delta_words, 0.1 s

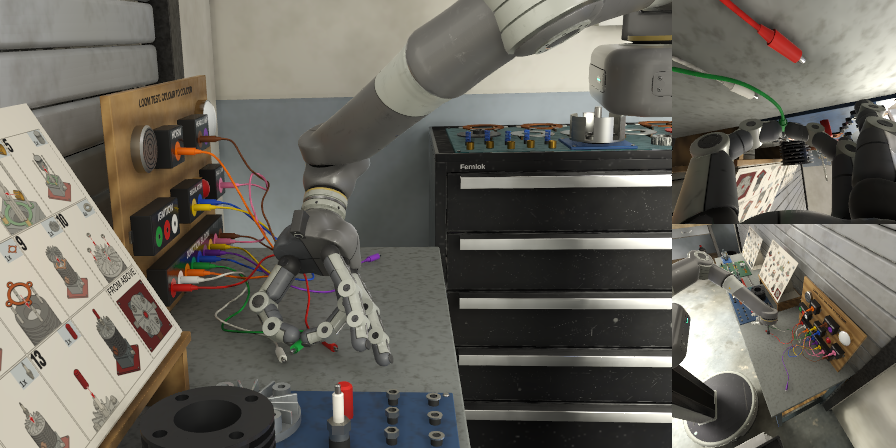R -55 368 873, -17 75 -64, 91 -12 -39, 3, tips 0 -15 159, 30 100 175, 0 11 161, -30 95 177. Base. Camera 411, -1 24 97, 100 3 0

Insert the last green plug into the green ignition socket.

R left 3 up 16 away 5 tipnear 1 cw 3 tipright 3 close 3t500523482i500500500m500464470r500500500 B500500500
